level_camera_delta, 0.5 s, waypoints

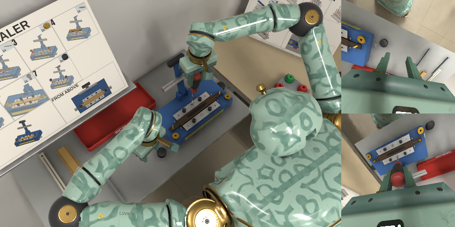R 88 864 613, -2 100 0, -88 -1 -48, 29. L -62 953 388, -1 100 0, -64 0 -76, 44. Base. Camera 1096, 1 87 49, 100 -1 0

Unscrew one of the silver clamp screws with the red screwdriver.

R499498501500550500472 L500500500 B500500500
